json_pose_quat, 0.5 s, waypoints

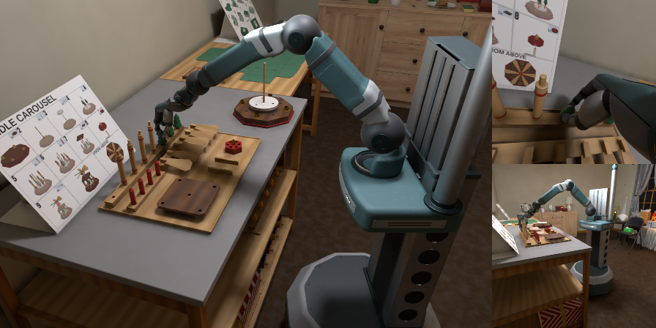R 719 -225 829, 24 22 -94, 72 -70 2, 6, tips 15 30 124, 16 59 125, 7 44 70. Base. Camera 423 937 1486, 1 -83 -56, -100 -1 -1
{"arm": {"position": [0.719, -0.225, 0.829], "rotation": [0.056, -0.908, -0.385, -0.157], "gripper": 0.006, "thumb": [0.015, 0.030, 0.124], "index": [0.016, 0.059, 0.125], "middle": [0.007, 0.044, 0.070]}, "base": [0.000, 0.000, 0.000]}

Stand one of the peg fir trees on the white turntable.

{"arm": {"position": [0.697, -0.228, 0.872], "rotation": [0.054, -0.911, -0.378, -0.157], "gripper": 0.000, "thumb": [0.016, 0.041, 0.121], "index": [0.018, 0.049, 0.122], "middle": [0.007, 0.044, 0.066]}, "base": [0.000, 0.000, -0.001]}
